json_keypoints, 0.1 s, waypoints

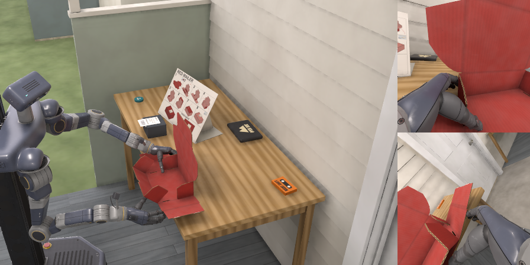R 545 -194 810, 69 71 -14, 69 -70 -19, 96, tips 15 -12 123, 20 104 125, 4 106 125, -13 107 121, -28 104 102. L 645 96 805, 39 -66 -64, -92 -27 -28, 96, tips 25 9 123, 20 -97 126, 4 -106 125, -13 -107 122, -28 -104 103. Base. Camera 547 -1663 2085, 11 84 -52, 99 -13 0
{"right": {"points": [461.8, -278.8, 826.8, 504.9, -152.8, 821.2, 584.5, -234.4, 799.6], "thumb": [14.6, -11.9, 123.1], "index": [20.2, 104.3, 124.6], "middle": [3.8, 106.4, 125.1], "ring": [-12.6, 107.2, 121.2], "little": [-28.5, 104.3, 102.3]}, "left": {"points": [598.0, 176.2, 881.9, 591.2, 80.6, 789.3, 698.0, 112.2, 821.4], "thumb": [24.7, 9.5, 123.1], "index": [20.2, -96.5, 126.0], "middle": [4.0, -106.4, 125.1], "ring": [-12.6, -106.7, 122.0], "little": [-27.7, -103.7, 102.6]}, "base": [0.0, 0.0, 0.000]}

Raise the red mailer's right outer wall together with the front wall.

{"right": {"points": [466.7, -283.6, 847.8, 507.6, -158.9, 824.9, 590.4, -239.4, 825.9], "thumb": [14.6, -11.1, 123.1], "index": [21.3, 106.4, 123.6], "middle": [3.8, 105.8, 125.5], "ring": [-12.5, 106.4, 121.6], "little": [-28.4, 103.9, 102.4]}, "left": {"points": [598.3, 173.9, 875.8, 598.4, 81.5, 784.0, 691.9, 108.3, 813.3], "thumb": [14.2, 7.5, 122.1], "index": [20.7, -91.9, 127.6], "middle": [4.1, -106.5, 124.7], "little": [-28.0, -105.3, 102.1]}, "base": [-0.1, 0.3, 0.000]}
